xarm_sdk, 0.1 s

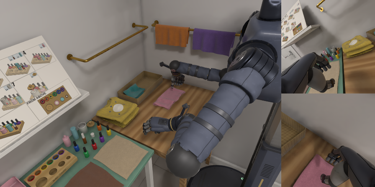R 505 -328 63, 13 11 -99, -8 -99 -12, 42, tips 15 18 124, 21 76 125, 4 76 125, -12 76 122, -28 78 109. L 425 206 138, 45 -7 -89, -88 -23 -42, 32, tips 15 -24 124, 21 -70 126, 4 -70 125, -13 -71 122, -28 -73 109. Base. Camera 95 819 858, 43 -70 -58, -88 -47 -8
right.set_servo_cartesian([504.5, -327.9, 63.0, -173.0, -6.6, -5.4])
right.set_gripper_position(376)
right.move_thumb(15.2, 18.1, 124.1)
right.move_index(20.9, 75.7, 125.3)
right.move_middle(4.1, 75.6, 125.0)
right.move_ring(-12.3, 76.1, 121.9)
right.move_little(-27.7, 77.8, 109.4)
left.set_servo_cartesian([425.5, 206.5, 138.2, -154.6, -9.4, -79.7])
left.set_gripper_position(281)
left.move_thumb(15.1, -23.6, 124.2)
left.move_index(21.3, -70.4, 125.7)
left.move_middle(4.0, -70.2, 125.4)
left.move_ring(-12.7, -70.8, 121.6)
left.move_little(-27.5, -73.0, 109.2)
base.move(0.0, 0.0, 0.0)

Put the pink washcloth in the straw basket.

right.set_servo_cartesian([499.4, -344.2, 64.4, -174.1, -6.8, -5.7])
right.set_gripper_position(377)
right.move_thumb(15.1, 17.4, 124.2)
right.move_index(20.9, 75.3, 125.7)
right.move_middle(4.1, 75.8, 125.0)
right.move_ring(-12.3, 76.5, 121.1)
right.move_little(-27.7, 78.0, 109.4)
left.set_servo_cartesian([425.8, 206.7, 138.0, -154.6, -9.4, -79.7])
left.move_thumb(15.2, -22.8, 124.9)
left.move_index(21.3, -70.7, 125.8)
left.move_middle(4.1, -70.6, 125.8)
left.move_ring(-12.6, -70.4, 121.4)
left.move_little(-27.9, -72.9, 108.7)
